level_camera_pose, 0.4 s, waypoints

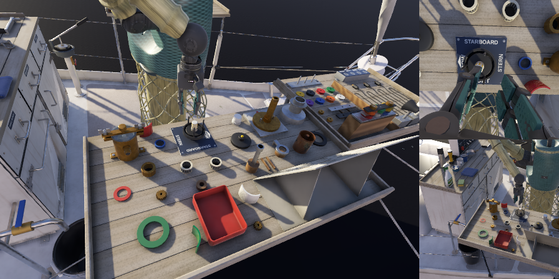R -18 471 620, 0 100 0, -99 0 -12, 36. Base. Camera 629, 9 71 70, 99 -12 0
R495618405500600500401500488036 B500500500

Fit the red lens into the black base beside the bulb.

R467616404500600500419500558047
